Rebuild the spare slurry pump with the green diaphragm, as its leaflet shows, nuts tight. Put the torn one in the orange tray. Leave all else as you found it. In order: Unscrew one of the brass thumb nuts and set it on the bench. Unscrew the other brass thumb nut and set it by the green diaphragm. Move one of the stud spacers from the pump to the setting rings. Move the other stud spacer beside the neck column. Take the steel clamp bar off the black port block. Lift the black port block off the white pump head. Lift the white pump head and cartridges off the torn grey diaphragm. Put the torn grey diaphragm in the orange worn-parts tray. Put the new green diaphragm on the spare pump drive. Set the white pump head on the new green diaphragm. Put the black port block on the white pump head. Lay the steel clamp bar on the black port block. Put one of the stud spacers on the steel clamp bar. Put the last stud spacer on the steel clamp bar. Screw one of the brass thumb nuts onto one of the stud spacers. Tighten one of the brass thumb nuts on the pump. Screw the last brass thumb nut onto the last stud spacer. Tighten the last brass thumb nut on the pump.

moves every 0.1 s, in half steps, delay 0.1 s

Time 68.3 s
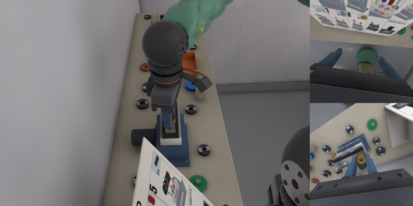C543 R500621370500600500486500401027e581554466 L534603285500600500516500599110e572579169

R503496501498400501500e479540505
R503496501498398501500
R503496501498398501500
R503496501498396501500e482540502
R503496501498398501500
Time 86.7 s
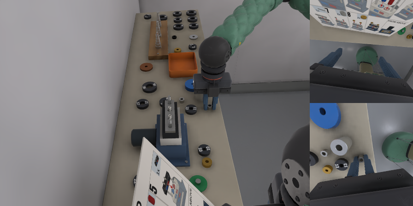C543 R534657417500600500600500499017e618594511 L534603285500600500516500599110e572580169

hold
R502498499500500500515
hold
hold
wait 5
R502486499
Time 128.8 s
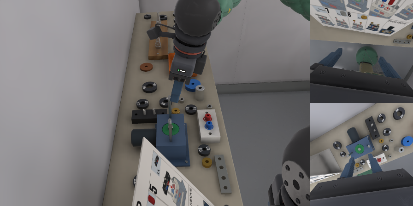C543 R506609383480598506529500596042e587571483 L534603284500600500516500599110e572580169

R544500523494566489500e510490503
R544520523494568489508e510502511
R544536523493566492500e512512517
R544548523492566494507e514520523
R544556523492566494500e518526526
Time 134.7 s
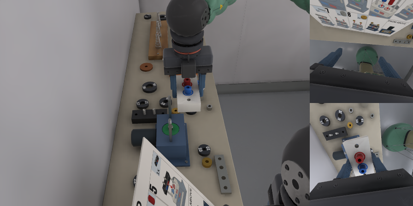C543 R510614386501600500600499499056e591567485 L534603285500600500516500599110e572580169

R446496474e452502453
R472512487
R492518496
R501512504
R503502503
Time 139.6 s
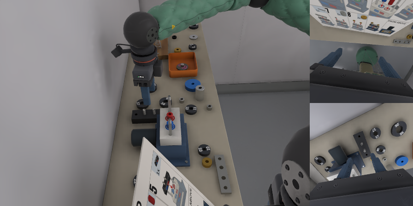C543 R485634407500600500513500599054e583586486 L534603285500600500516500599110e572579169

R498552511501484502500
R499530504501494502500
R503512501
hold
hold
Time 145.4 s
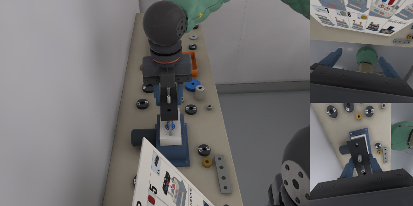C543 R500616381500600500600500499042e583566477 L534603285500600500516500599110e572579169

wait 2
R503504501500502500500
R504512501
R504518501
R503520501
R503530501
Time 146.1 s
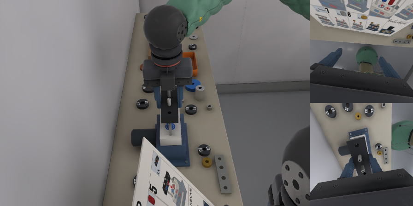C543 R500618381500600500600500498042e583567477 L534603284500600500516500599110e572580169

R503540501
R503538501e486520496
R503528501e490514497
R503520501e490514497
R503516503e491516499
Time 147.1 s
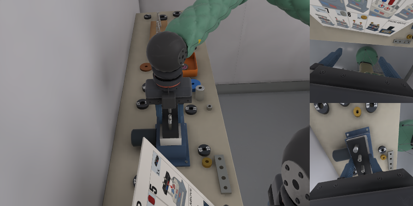C543 R500633381500600500600500498042e581573478 L534603285500600500516500599110e572579169

R503498501500500500516
hold
hold
hold
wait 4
R503486501
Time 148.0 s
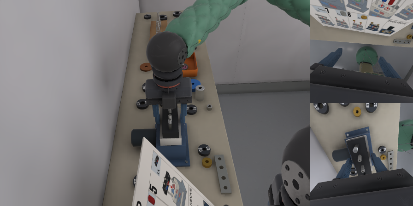C543 R500633381500600500600500498058e581573478 L534603285500600500516500599110e572580169

R503470501
R508444497
R516424492500500500497
R531420479e503466484
R547432464e502464482
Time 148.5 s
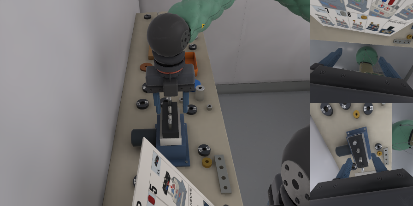C543 R502622380500600500600500498058e582569478 L534603285500600500516500599110e572579169

R565466450500500500496e497478484
R574502444500498500492e492494488
R574530444e487502488
R571548448499500498497e482508485
R566564451
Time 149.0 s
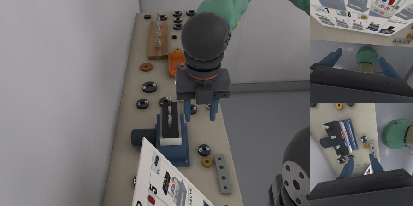C543 R520618365500600501600500499044e583562475 L534603284500600500516500599110e572579169

R555574457
R546584467
R534590477e471538491
R523588486e473538490
R514582491e474540492
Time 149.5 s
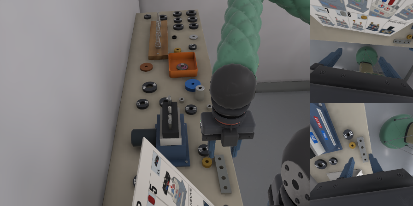C543 R532641355501600501600499499044e578568472 L534603285500600500516500599110e572579169

R508558497
R504536501
R503514501
hold
hold
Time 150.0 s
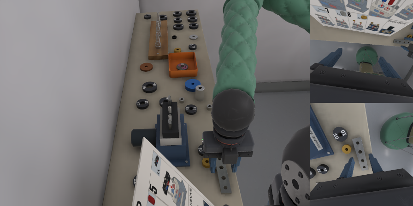C543 R533653354501600500600499499044e574574471 L534603285500600500516500599110e572579169

R503506501500498500500
R503516501
R502522499
R502518499
R503508501
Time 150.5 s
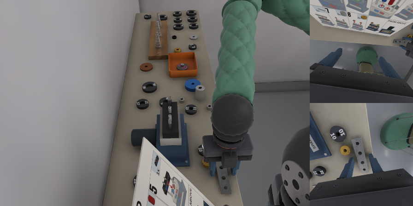C543 R533657354501600500600499500044e573576471 L534603285500600500516500599110e572579169

hold
hold
R503496501499500503460
R503498501498500501460
R503498501500500500460
R501498502500500500463
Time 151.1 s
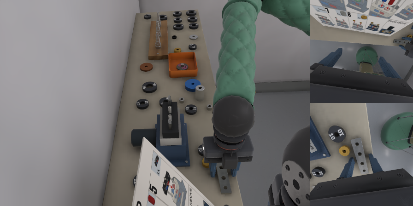C543 R533658354500600500600500500044e573577471 L534603284500600500516500599110e572579169

hold
hold
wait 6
R502498499
hold
hold
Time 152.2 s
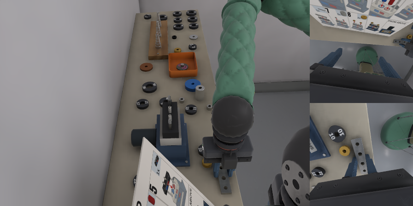C543 R533658354500600500600500500025e573577471 L534603285500600500516500599110e572579169

hold
R503484501
R501468502
R498442505e508478499
R491420512e515466501
R481406519e518468504
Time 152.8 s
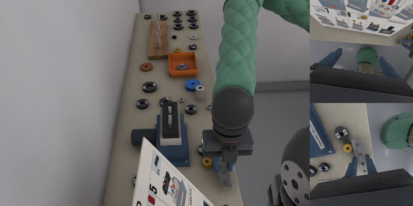C543 R532649354500600500600500500025e574574471 L534603285500600500516500599110e572579169

R469406528e519474506
R458412538e517480507
R448418546e513486508
R440430551e509494507
R435436555e506496504
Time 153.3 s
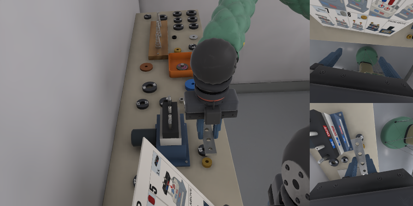C543 R521626364501600500600499500025e581566474 L534603285500600500516500599110e572579169

R433444557e503500501
R432450560e501502502
R439466555501502502500
R450482545
R471502527
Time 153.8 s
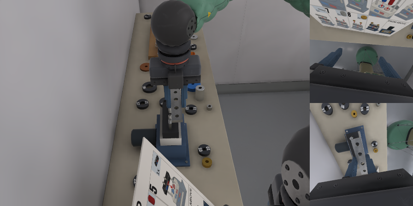C543 R505615377500600500600499499025e584564476 L534603285500600500516500599110e572579169

R489514512
R499510504
hold
hold
hold
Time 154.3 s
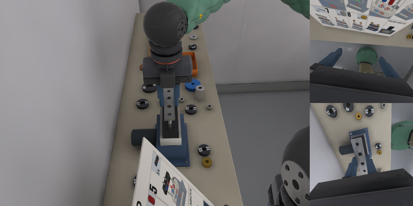C543 R500617381500600500600500499025e583566477 L534603284500600500516500599110e572579169

R503498501
hold
R503498501
R503502501
R503508501
R503514501
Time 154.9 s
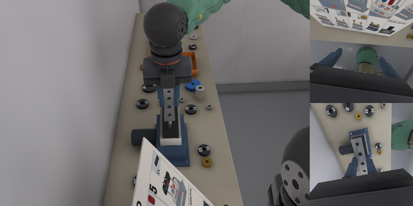C543 R500617381500600500600500499025e583567477 L534603285500600500516500599110e572579169

R503516501
R503522501
R503526501
R503526501e490512495
R503520501
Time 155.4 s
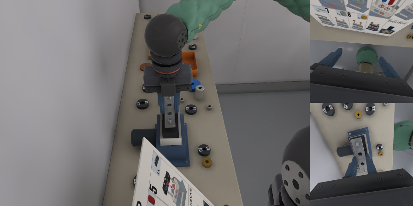C543 R500623381500600500600500499025e582570478 L534603285500600500516500599110e572579169

R503512501
R503508501
R503504501
hold
hold
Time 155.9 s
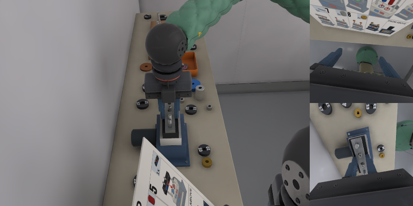C543 R500628381500600500600500499025e582571478 L534603285500600500516500599110e572579169

R503500501500500500517
hold
hold
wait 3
R503484503
R504470505
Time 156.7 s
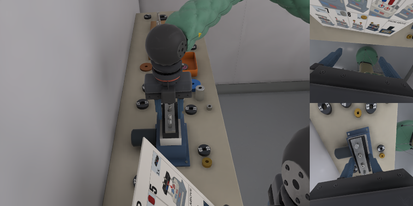C543 R500628381500600500600500499042e582571478 L534603285500600500516500599110e572579169

R513448512
R523436522500500500497
R541444543
R556466563e550498546
R566492574e560510557
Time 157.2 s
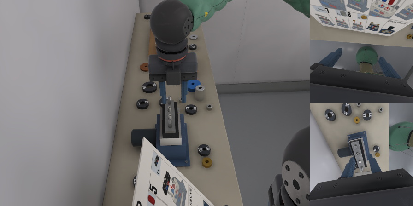C543 R503617384500600500600500499039e588567482 L534603284500600500516500599110e572579169

R568514573500500500496e559524560
R568532573e562534561
R564542568e557538554
R558554562e553544549
R552564558499502498497e549544544
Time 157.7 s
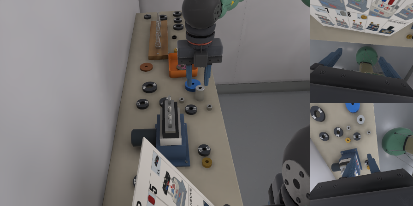C543 R523621405500600500600500499035e607573499 L534603285500600500516500599110e572580169

R544576548
R536582536500500500500
R525582523
R515576514
R508558506e494520502
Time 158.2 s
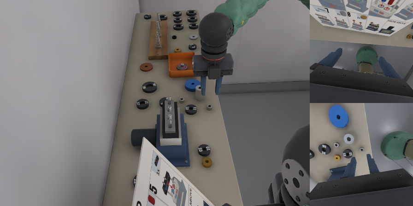C543 R533642417500600500600500499032e619585510 L534603285500600500516500599110e572580169

R503532501e490508497
R502512499
hold
hold
hold
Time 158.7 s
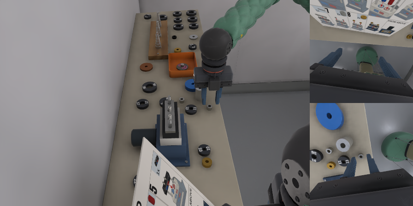C543 R534652418500600500600500499032e619588511 L534603285500600500516500599110e572580169

hold
hold
R501496497
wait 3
R500504500
R500510500
R500518500
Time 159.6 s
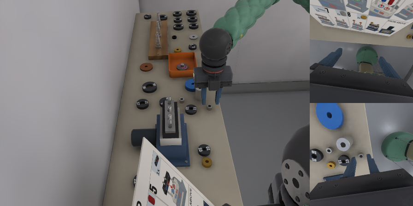C543 R534652417500600500600500499032e619588510 L534603285500600500516500599110e572580169

R502522499
R502520499
R502514499
hold
hold
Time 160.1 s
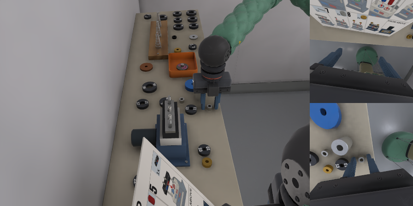C543 R534657417500600500600500499032e618591511 L534603285500600500516500599110e572580169

R502496499500500500468
hold
hold
hold
hold
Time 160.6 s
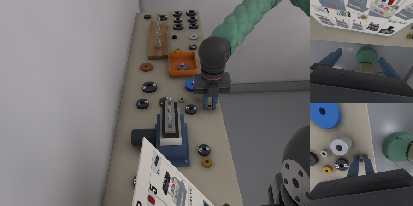C543 R534658417500600500600500499017e618591511 L534603285500600500516500599110e572580169

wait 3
R502486499
R501470497
R493450487
R482432472e466466476
R471426455e449456463
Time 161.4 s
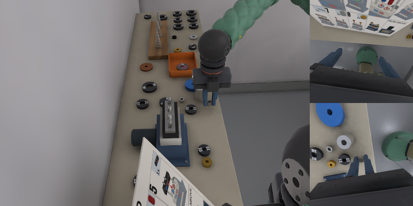C543 R533652416500600500600500499017e617589510 L534603285500600500516500599110e572580169

R463426443e437458454
R456434435e430460446
R453440432
R452444430
R452446430
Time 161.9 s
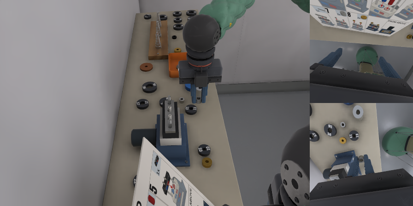C543 R520632399501600500600499499017e602577498 L534603285500600500516500599110e572580169

R451448428e431468431
R451448428e435468430
R451446428e436472427
R455450431e441476428
R460462440
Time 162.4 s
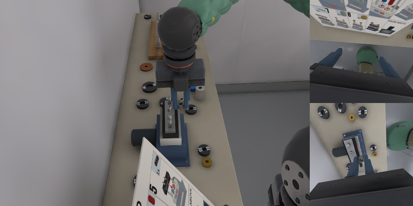C543 R506618379501600500600499499017e586567480 L534603284500600500516500599110e572579169

R467476454
R482498472
R495512491
R501510502
hold
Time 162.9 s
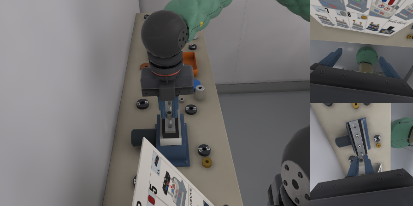C543 R500616370500600500600500499017e578565470 L534603285500600500516500599110e572579169

hold
hold
hold
hold
R503498503
hold
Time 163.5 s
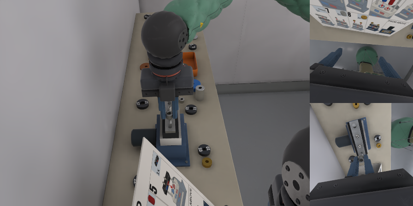C543 R500617370500600500600500499017e578565470 L534603284500600500516500599110e572579169

hold
R503496503
hold
R503498501
R503504501
R504512501
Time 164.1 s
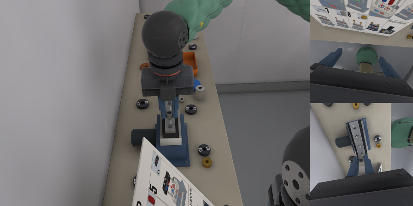C543 R500617370500600500600500499017e578565470 L534603285500600500516500599110e572579169

R504518501
R503520501
R503522501
R503522501
R503518501e490512495
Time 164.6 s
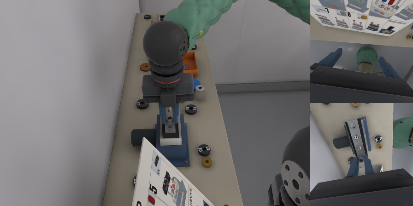C543 R500622370500600500600500499017e577568471 L534603285500600500516500599110e572579169

R503512501e492506494
R503504501
R503500503
hold
hold
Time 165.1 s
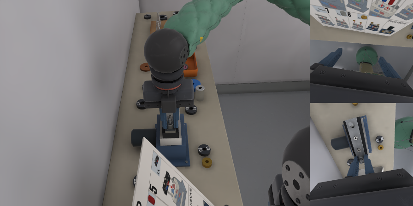C543 R500626370500600500600500499017e577568471 L534603284500600500516500599110e572579169

R503498501500500500515
hold
hold
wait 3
R503486503
R503470503
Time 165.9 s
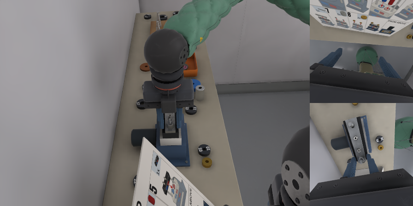C543 R500626370500600500600500499032e577568471 L534603284500600500516500599110e572579169

R503444509
R506428517
R511430537
R513444561e530488525
R516480581
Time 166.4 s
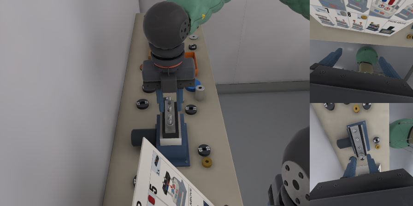C543 R501612374500600500600500499032e581564473 L534603284500600500516500599110e572579169

R519514591
R519540591
R519552589e535540551
R518556581e533538546
R516560577e532542544
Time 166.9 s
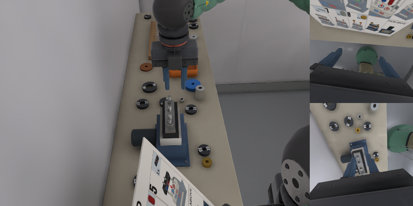C543 R505615395500600500600500499032e593570488 L534603285500600500516500599110e572579169

R516566577e532546542
R516568575
R516570571
R515570567
R514570559
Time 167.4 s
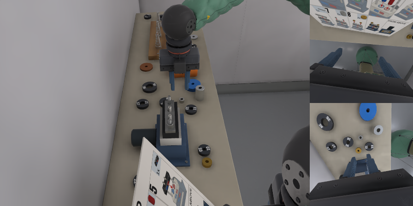C543 R509635418500600500600500499032e605581501 L534603285500600500516500599110e572579169

R512568545e514532516
R507550525
R503530509
R503514501
hold
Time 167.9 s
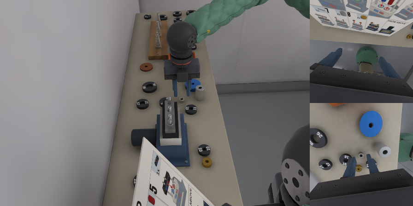C543 R511650428500600500600500499032e611589506 L534603285500600500516500599110e572580169

hold
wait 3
R501496497
hold
hold
hold
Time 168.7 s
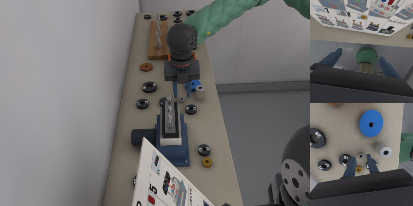C543 R511651428500600500600500499032e610589506 L534603285500600500516500599110e572580169

R500504500
R500510500
R502518499
R502522499
R502520499
R502512499
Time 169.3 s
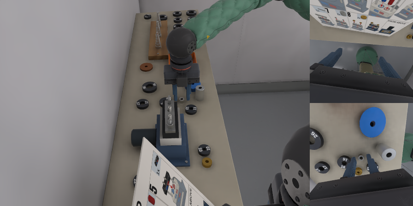C543 R511655428500600500600500499032e610591506 L534603285500600500516500599110e572580169

R502504499
hold
hold
R500496500500500500468
hold
R502498499
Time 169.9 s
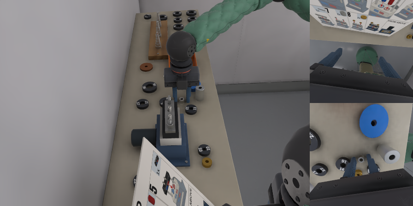C543 R511658428500600500600500499032e610592506 L534603285500600500516500599110e572580169

hold
hold
R503498501
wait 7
R503488501
R502474499
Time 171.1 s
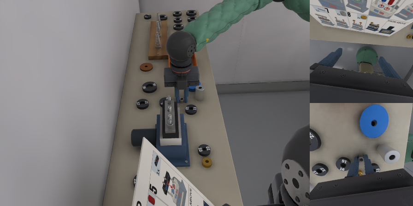C543 R511657428500600500600500499017e610592506 L534603285500600500516500599110e572580169

R499450492e490480491
R498430484e484472484
R494418470e472468476
R489416457e463464468
R485416446e456458460
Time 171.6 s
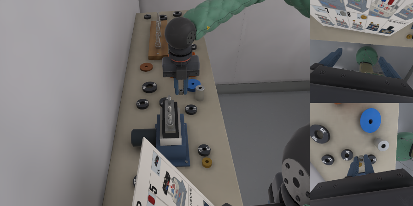C543 R510644424500600500600500499017e608585504 L534603285500600500516500599110e572579169

R483422438
R482430432
R481432428
R480436426
R482444430e448466444
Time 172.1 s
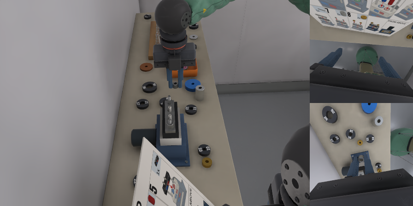C543 R505623407500600500600500499017e597574493 L534603285500600500516500599110e572580169

R484458438
R487476452
R494498472
R499512492
hold
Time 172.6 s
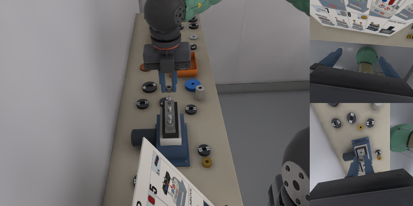C543 R500615392501600500600499499017e588568483 L534603284500600500516500599110e572579169

hold
hold
R502498499
hold
hold
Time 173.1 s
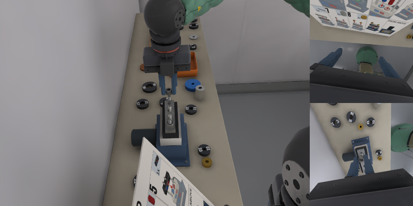C543 R500617392500600500600500499017e588569483 L534603284500600500516500599110e572579169

hold
hold
R503496503
hold
R503496503
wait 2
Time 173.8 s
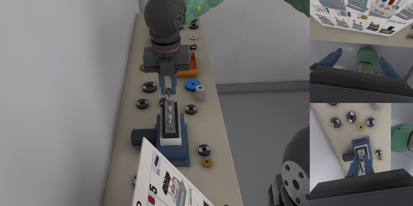C543 R500617392500600500600500499017e588569483 L534603284500600500516500599110e572579169

hold
R504504501
R504512499
R502518499
R503522501
R503522503
